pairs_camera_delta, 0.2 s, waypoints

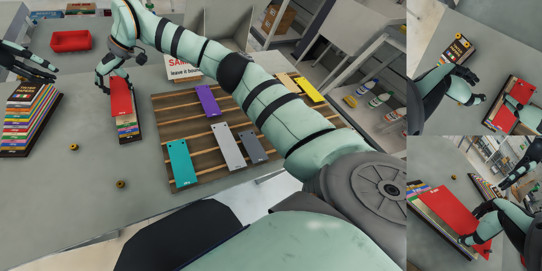R -277 -151 472, -9 52 85, -93 27 -26, 53, tips 15 3 104, 17 70 105, 3 69 105. L -391 -159 373, 64 26 72, 76 -30 -58, 30, tips 13 -18 104, 20 -60 106, 5 -61 105. Base. Head -26 49. Camera 427, 9 -50 -86

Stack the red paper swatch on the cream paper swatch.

R: position x=-1 y=+7 z=+12 grip=-15 thumb thumb_x=-1 thumb_y=+13 thumb_z=+0 index index_x=+0 index_y=-5 index_z=-1 middle middle_x=+0 middle_y=-9 middle_z=-2 | L: position x=+0 y=+0 z=+0 rotation rx=+0.0 ry=-0.1 rz=+0.0 grip=+1 thumb thumb_x=+0 thumb_y=+1 thumb_z=+0 index index_x=+0 index_y=+0 index_z=+0 middle middle_x=+0 middle_y=+0 middle_z=+0 | base forward=+0 left=+0 turn_left=+0.0
